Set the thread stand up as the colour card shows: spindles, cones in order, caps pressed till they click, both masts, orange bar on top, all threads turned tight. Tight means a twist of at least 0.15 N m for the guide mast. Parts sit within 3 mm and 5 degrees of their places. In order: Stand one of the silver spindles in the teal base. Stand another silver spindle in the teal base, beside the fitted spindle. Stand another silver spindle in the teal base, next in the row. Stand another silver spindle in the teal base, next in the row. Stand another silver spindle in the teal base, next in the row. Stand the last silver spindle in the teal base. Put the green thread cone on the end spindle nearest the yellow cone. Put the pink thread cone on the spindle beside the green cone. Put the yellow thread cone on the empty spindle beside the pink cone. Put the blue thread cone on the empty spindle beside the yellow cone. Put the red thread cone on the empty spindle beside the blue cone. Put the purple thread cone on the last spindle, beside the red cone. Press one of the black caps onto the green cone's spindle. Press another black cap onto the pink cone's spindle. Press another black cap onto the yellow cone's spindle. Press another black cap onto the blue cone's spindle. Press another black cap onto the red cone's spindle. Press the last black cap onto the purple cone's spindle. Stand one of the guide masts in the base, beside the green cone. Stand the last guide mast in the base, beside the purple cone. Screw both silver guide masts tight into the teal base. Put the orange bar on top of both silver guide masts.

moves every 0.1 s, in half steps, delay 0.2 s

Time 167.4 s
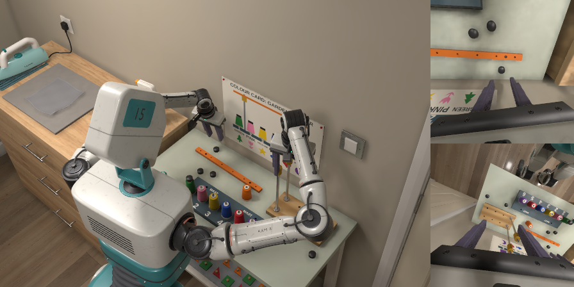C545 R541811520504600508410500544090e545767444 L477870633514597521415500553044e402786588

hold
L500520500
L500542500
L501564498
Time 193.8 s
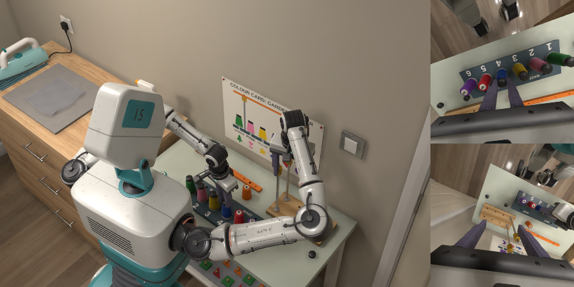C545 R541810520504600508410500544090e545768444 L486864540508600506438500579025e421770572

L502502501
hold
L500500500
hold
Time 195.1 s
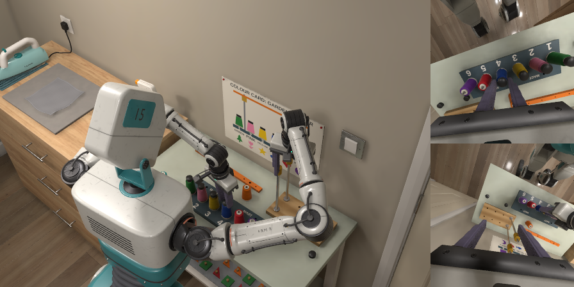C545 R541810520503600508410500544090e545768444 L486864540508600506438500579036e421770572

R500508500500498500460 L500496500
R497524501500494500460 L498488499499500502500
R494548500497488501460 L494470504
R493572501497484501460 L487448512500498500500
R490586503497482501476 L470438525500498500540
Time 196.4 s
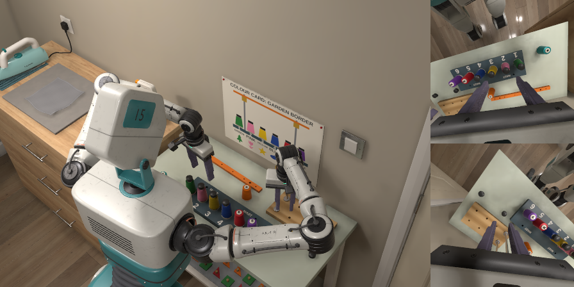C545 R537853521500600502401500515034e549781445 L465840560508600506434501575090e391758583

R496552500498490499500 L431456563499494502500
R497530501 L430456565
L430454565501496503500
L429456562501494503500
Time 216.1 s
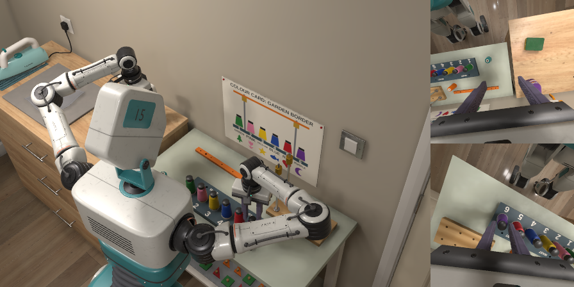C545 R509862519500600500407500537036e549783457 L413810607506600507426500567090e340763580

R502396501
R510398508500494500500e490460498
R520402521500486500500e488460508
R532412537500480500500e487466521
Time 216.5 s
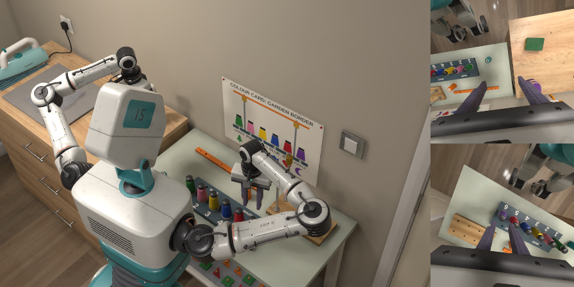C545 R510841520500600500407500537042e548776455 L413810607506600507426500567090e340763580

R546428551498472499500e488474534
R556444559498466499500e489486543
R559460563500464500500e488490545
R560470564501464498500e486490546
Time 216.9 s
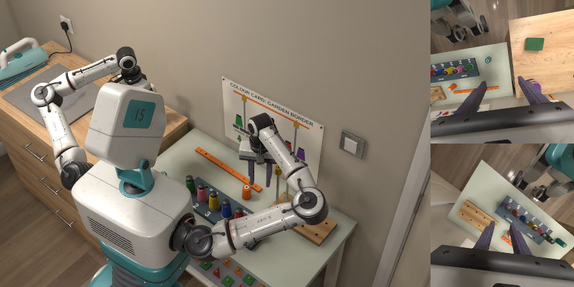C545 R518823529500600500402500519042e545768458 L413810607506600507426500567090e340763580

R559474561501466498500
R549486550501472498500
R533504535501480498500
R518512520502488496500
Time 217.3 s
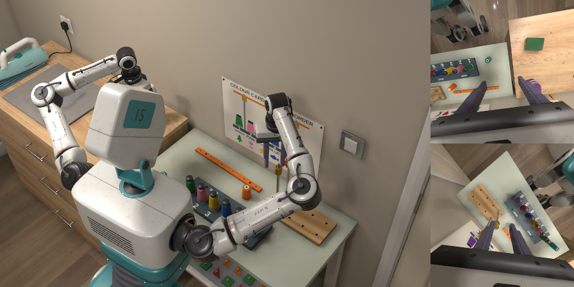C545 R531816542499600499400499493042e542767469 L413810607506600507426500567090e340764580

R508506507
hold
hold
hold
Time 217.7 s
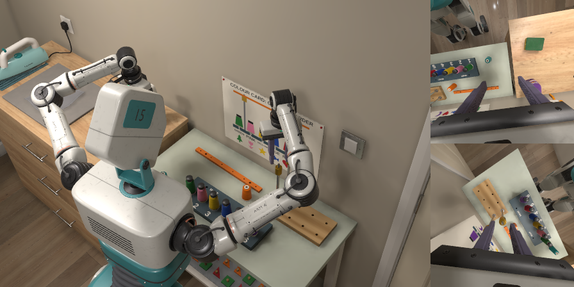C545 R534817545500600500401500485042e541767473 L413810607506600507426500567090e340764580

hold
R498518499
R499536497
R501552498499500502500
R501558498
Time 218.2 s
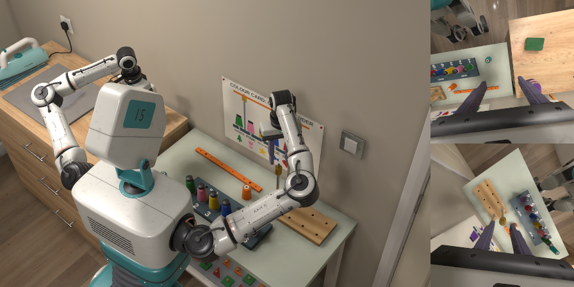C545 R534818545501600500401501485042e541768473 L413810607506600507426500567090e340764580

R500548500e507516492
R500532500e504508495
R498516499e502504496
hold
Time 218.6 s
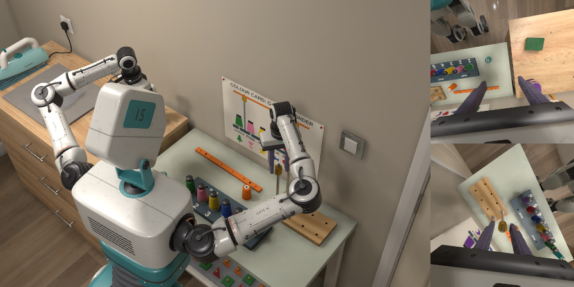C545 R534830545500600500401500485042e543773472 L413810607506600507426500567090e340763580

hold
R500498500500502500460
R500500500500500500460
R500500500500500500460
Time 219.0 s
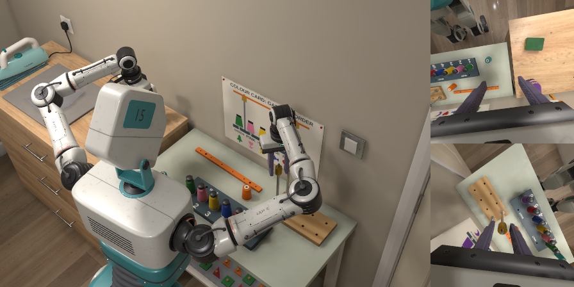C545 R534832545500600500401500485042e543773471 L413811607506600507426500567090e340764580

R500500500500500500463
hold
hold
R500496500
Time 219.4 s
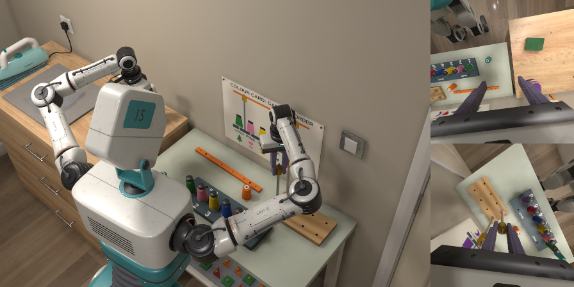C545 R534832545500600500401500485024e543773471 L413810607506600507426500567090e340764580

R500482500
R497464503
R477446510500492500500
R454436522500482500500
R431446532500474500500
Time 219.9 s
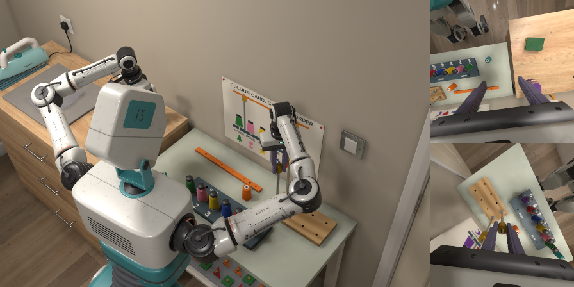C545 R534828545500600500401500486024e543772472 L413810607506600507426500567090e340764580

R412464540500468500500e466474551
R405480543500464500500e462478556
R404488545502464501500e460484557
R404494545502464501500e457490558
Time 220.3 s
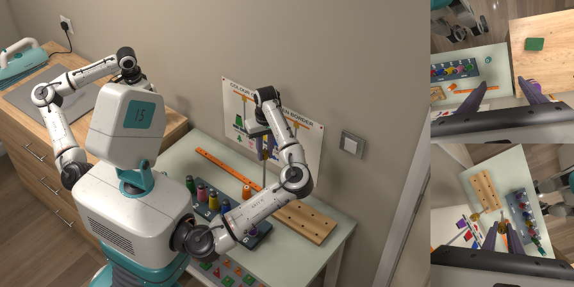C545 R519817552500600499406500467024e537766481 L413810607506600507426500567090e340764580

R404494545500464500500e450492559
R402494544500464500500e443494561
R402494544502464501500e440496558
R404502545502464501500e436500556
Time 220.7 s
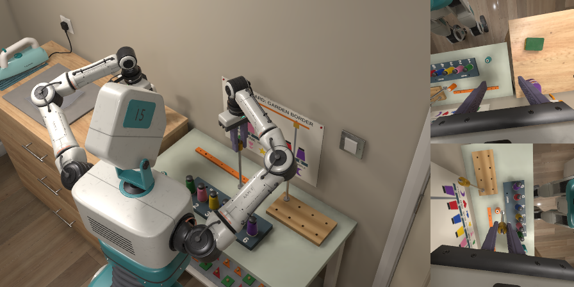C545 R498815562500600499418500442024e527763495 L413810607506600507426500567090e340763580

R406514544502466501500e435506553
R420536538502470501500e444516548
R436552530500476500500
R461554516500486500500
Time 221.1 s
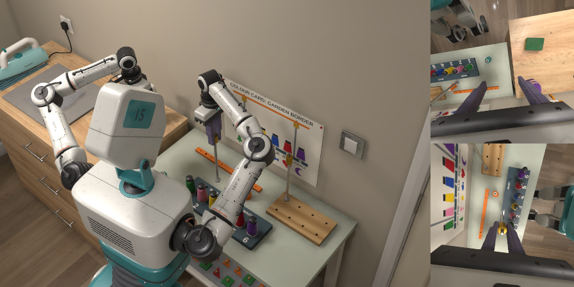C545 R476815572500600500437500422024e512763508 L413810607506600507426500567090e340763580

R484542508502494501500
R497522501
hold
hold
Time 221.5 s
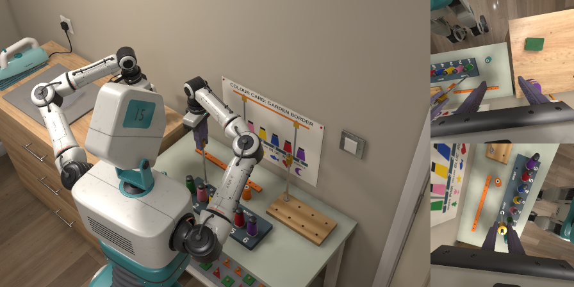C545 R467826576500600500448500415024e506769514 L413811607506600507426500567090e340763580

R500500500
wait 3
R500500500
R500502500
R501506498
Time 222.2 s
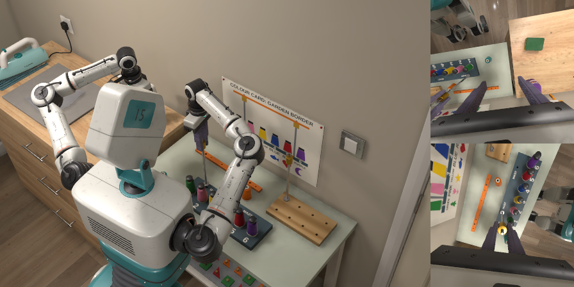C545 R467827576500600500447500415024e507769513 L413810607506600507426500567090e340764580

R503506499
R502506501
R500504500
R500504500
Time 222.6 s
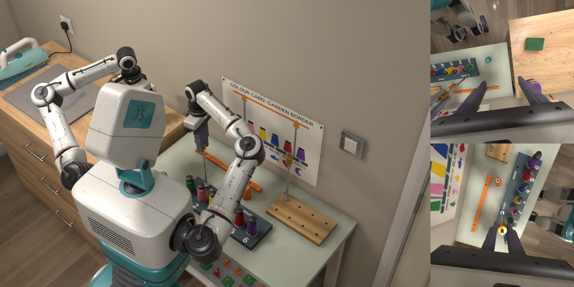C545 R467828576500600500447500415024e507770513 L413810607506600507426500567090e340764580

R500504500
R500504500
R500504500
hold
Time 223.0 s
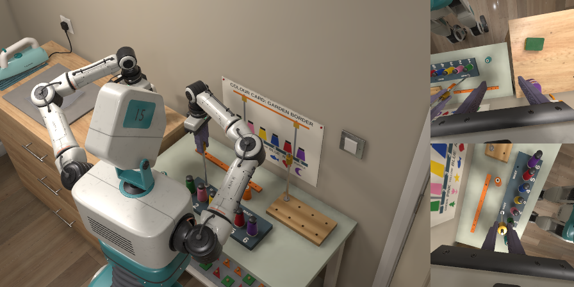C545 R467830576500600500447500415024e508770514 L413810607506600507426500567090e340764580

R501502498
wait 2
R500502500
R500502500500508500500
R500502500500546500500e499492497
R500502500500584500500
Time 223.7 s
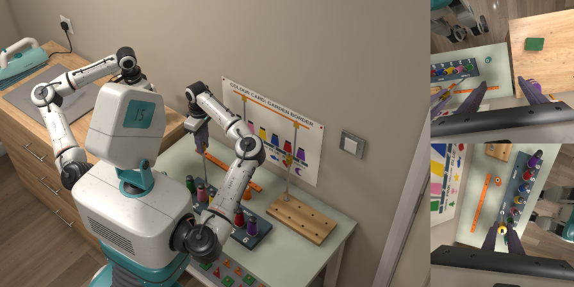C545 R467830576500600500447500415024e508771514 L413810607506600507426500567090e340763580

R500502500500602500500
R500502500500606500500e495482496
R500502500500606500500
R500502500500606500500
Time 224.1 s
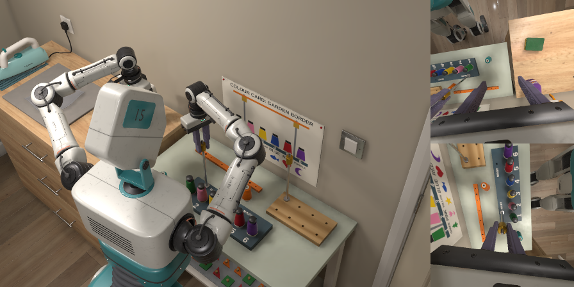C545 R467830576500600500411500454024e507769513 L413810607506600507426500567090e340764580

R500502500500606500500
R500502500500606500500e493482495
R500502500500606500500
R500502500500606500500
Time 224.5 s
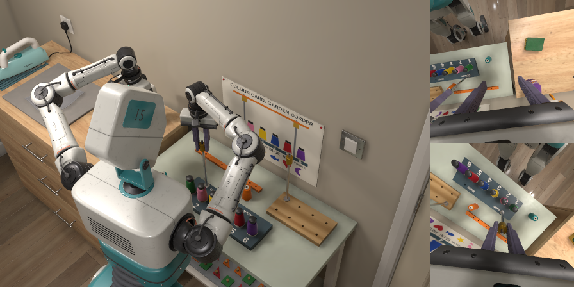C545 R467830576500600500406500533024e507766512 L413810607506600507426500567090e340764580

R500502500500606500500e493482497
R500502500500606500500
R500502500500606500500
R500502500500608500500e489482495
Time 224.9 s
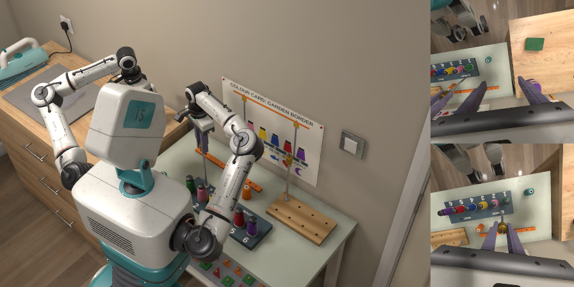C545 R467830576500600500459500591024e505762511 L413810607506600507426500567090e340763580

R500502500500608500500
R500502500500598500500
R500502500500560500500e493488497
hold
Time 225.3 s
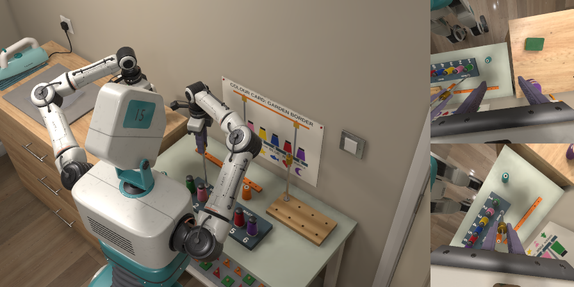C545 R467830576500600500539500592024e503758510 L413811607506600507426500567090e340764580

hold
R500502500500500500500
hold
R500500500
hold
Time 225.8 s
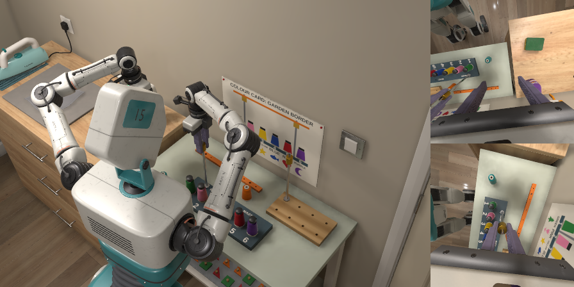C545 R467830576500600500562500578024e502757510 L413810607506600507426500567090e340763580

hold
hold
R500500500500500500500
hold
hold
hold
R500500500500500500512
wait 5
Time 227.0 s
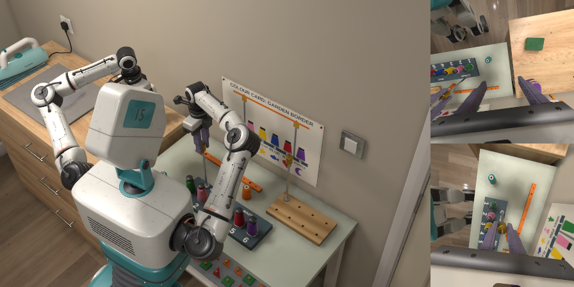C545 R467830576500600500562500578036e502757510 L413810607506600507426500567090e340763580

hold
R500488500
R500470500
R500446500500498500500
R503424499500498500506
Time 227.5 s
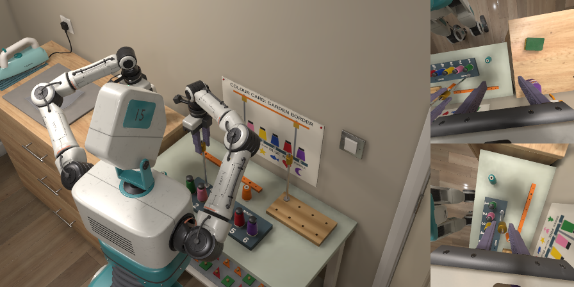C545 R467828576500600500562500578036e502756510 L413810607506600507426500567090e340763580

R512428496500486500500
R526452493500464500500
R543478490498442499500e523496486
R557494487498426499500e537504483
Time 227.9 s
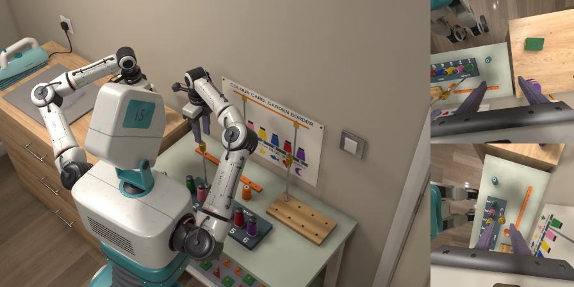C545 R469814576500600500555500583041e500752508 L413810607506600507426500567090e340763580

R564500485500416500500e549512481
R567502484500412500500e550518479
R565502483500412500500e545518480
R564502485500412500500e542518481
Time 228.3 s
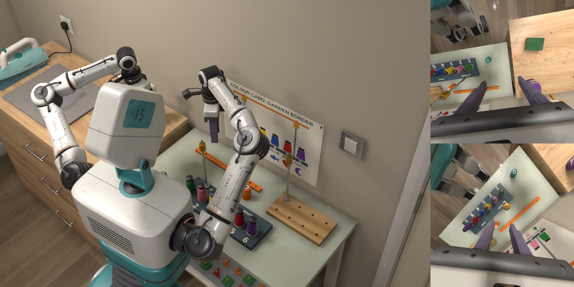C545 R482812573500600500500500600042e508753504 L413810607506600507426500567090e340763580

R564502485500412500500e541518480
R565502483498412499500e536518480
R565504483499412497500e534518479
R564502485501412498500e532516479
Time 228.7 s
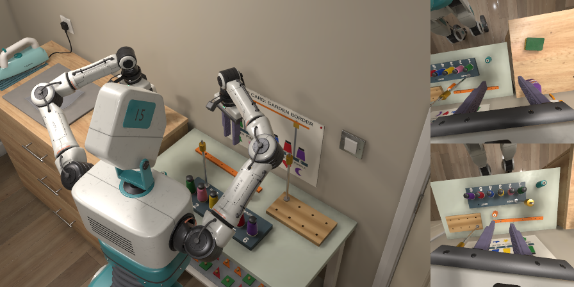C545 R496812569499600500438499578042e518757499 L413810607506600507426500567090e340763580

R565502483500412500500e530518480
R565500483500412500500e527518481
R567502484500412500500e525516482
R564502485501412498500e522514483
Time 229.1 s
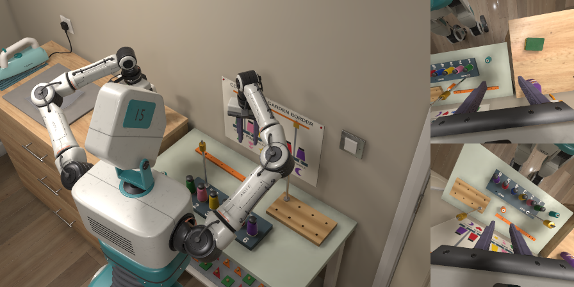C545 R511813565499600500402499522042e526761494 L413811607506600507426500567090e340763580

R564502485501412498500e520512482
R564502485499412497500e517512485
R565502483498412499500e515512485
R565502483500412500500e514512486
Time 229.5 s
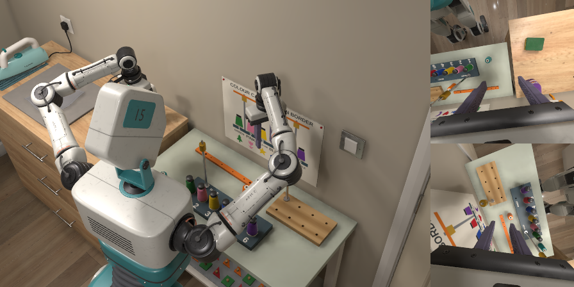C545 R525813562500600500410500457042e531765490 L413810607506600507426500567090e340763580

R562502484500414500500e512510486
R557504487501420498500
R545510490501438498500
R528520494500462500500
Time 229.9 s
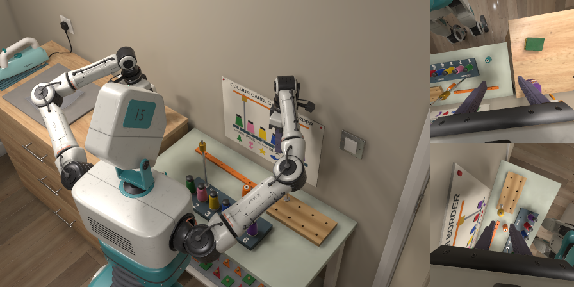C545 R539814558499600500455499411042e534767487 L413810607506600507426500567090e340763580

R514520497500482500500
hold
R500500500501498498500
hold
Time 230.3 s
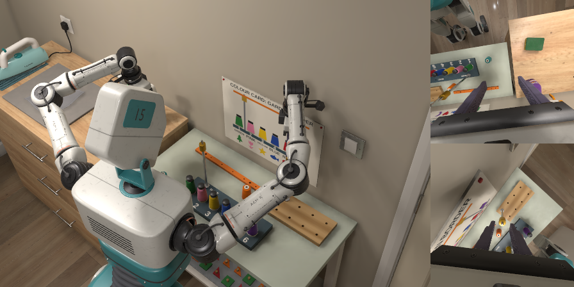C545 R545817557499600500479500402042e536770485 L413811607506600507426500567090e340763580

hold
R500502500
R498516499
R499534502
R499550502
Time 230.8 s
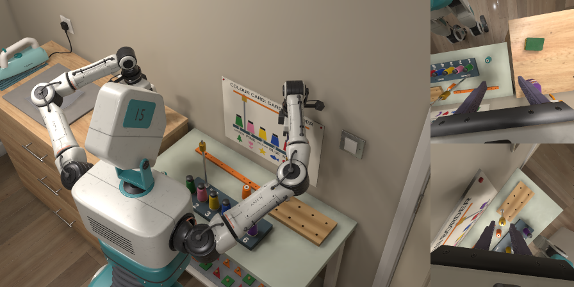C545 R545817557500600500480500402042e537770485 L413810607506600507426500567090e340763580

R500558500
R500548500e508516490
R500532500
R501514498
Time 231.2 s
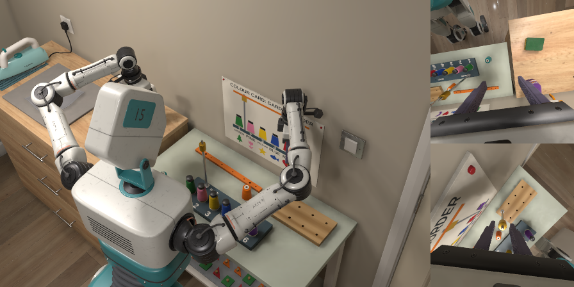C545 R545827557500600500480500402042e539775484 L413810607506600507426500567090e340763580

hold
R500500500
R500500500500500500460
R500500500500500500460
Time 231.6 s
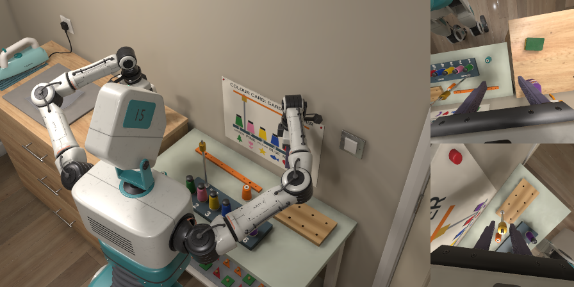C545 R545831557500600500480500402042e539776483 L413810607506600507426500567090e340764580

R500500500500500500460
R500500500500500500460
hold
hold
R500498500
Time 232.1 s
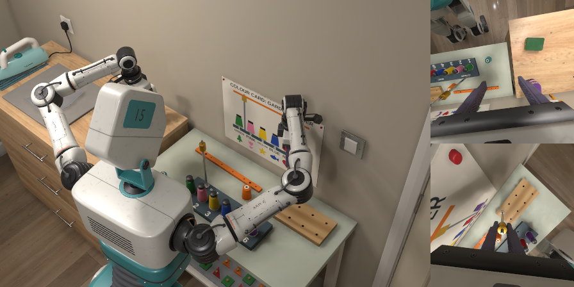C545 R545831557500600500480500402024e539776483 L413810607506600507426500567090e340764580

R500484500
R496466498
R481446488500496500500
R465436475500488500500
R443450460500482500500
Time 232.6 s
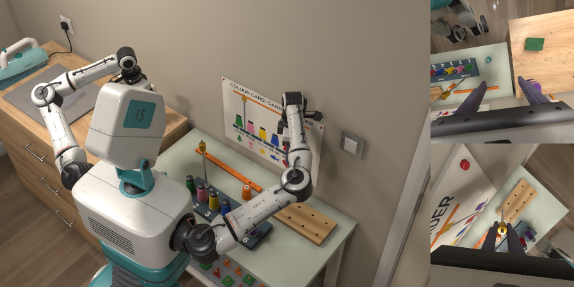C545 R544827557500600500480500402024e539775483 L413811607506600507426500567090e340764580

R424470447499476502500e513482458
R416490440497474501500
R415504439497474501500
R423522445499476502500
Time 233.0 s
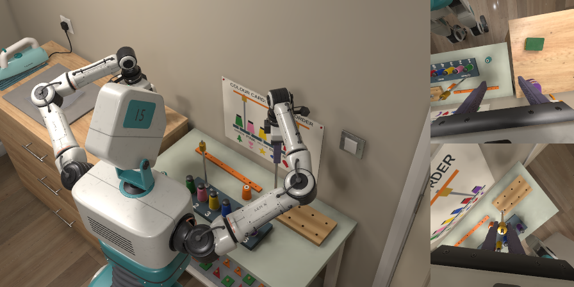C545 R530817547501600501495501400024e541770477 L413810607506600507426500567090e340764580

R433538451499478502500
R456542469499486502500
R479538487498494504500
R495524496e502502496
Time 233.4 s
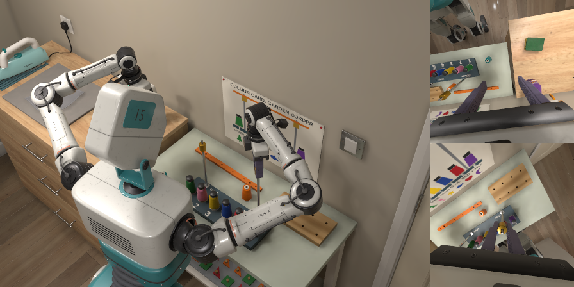C545 R514823536501600501513501401024e544772469 L413810607506600507426500567090e340764580

R500508500e498494499
Re499498502
hold
hold
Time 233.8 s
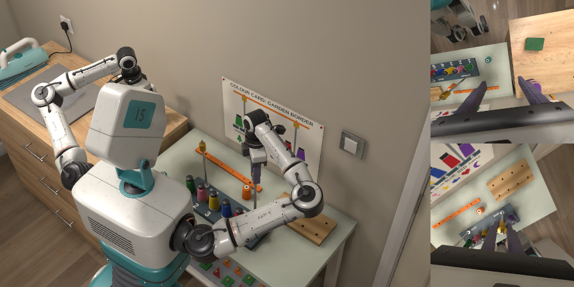C545 R513827535499600500514500401024e545774468 L413811607506600507426500567090e340764580

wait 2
R500502500
R502504501
R504504502
R503504503
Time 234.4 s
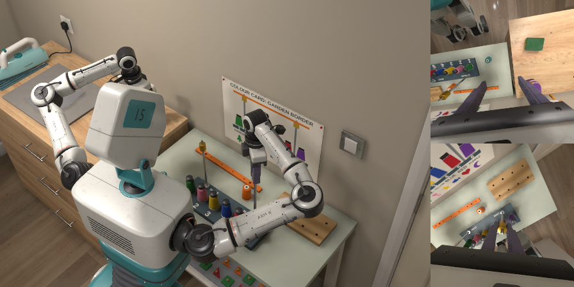C545 R513827535499600500514500401024e545774468 L413810607506600507426500567090e340763580

R501506503
R499506502
R500504500
R500504500
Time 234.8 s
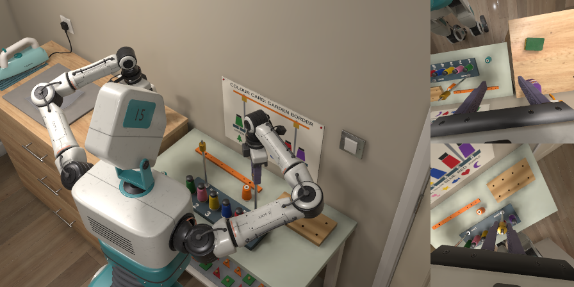C545 R514829536499600500514500401024e545775468 L413810607506600507426500567090e340763580

R500504500
R500504500
R500500500
R501500503
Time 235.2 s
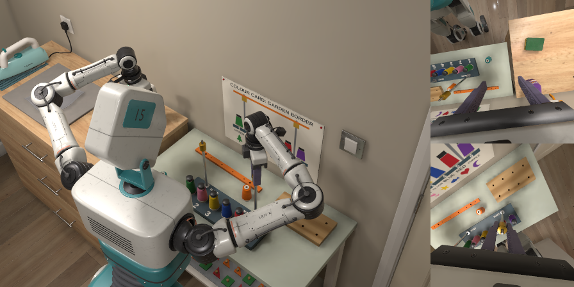C545 R513830535500600500514500401024e545775468 L413810607506600507426500567090e340763580

hold
hold
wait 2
R501500503500546500500 L508488497500496500460
R501500503500590500500 L516476493500490500460
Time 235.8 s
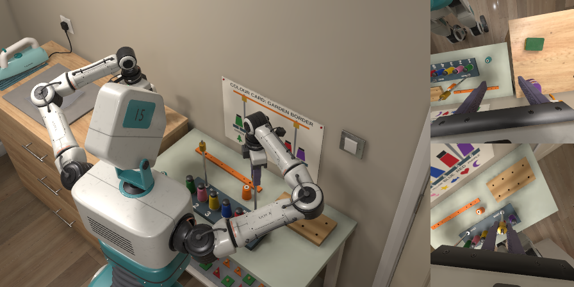C545 R513830535499600500514500401024e545775468 L413810607506600507426500567090e340763580

R503500503500606500500e496486498 L528478485499480502460
R501500503500608500500 L541490478497470501460
R503500503500608500500 L550500473497466501477
R503500503500608500500e496484498 L552506474497466501500
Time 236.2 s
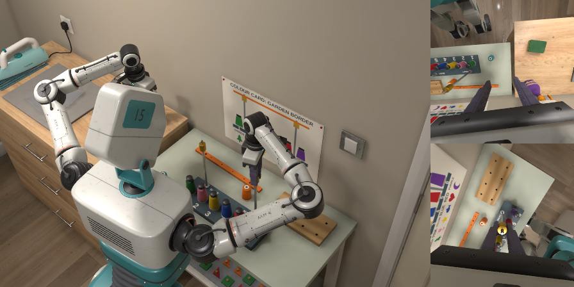C545 R513830535500600500452500412024e545774468 L417806604505600507419500558054e343760580

R503500503500608500500 L550506473497466501500
R502500505500608500500 L552506474497464501500
R503500503500608500500e494484498 L553506472498464499500e546476497
R503500503500608500500 L553508472496464498500e545476495
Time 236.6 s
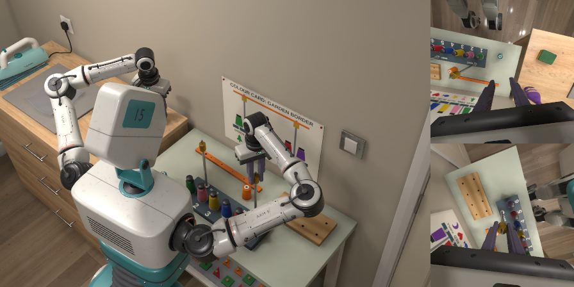C545 R513830535500600500403500474024e544771467 L429807598502600506406499535042e353755581

R503500503500610500500 L553506472496464498500
R503500503500610500500 L553506472498466499500
R503500503500608500500e494484498 L553508472498466499500
R503500503500608500500 L552508474496464498500
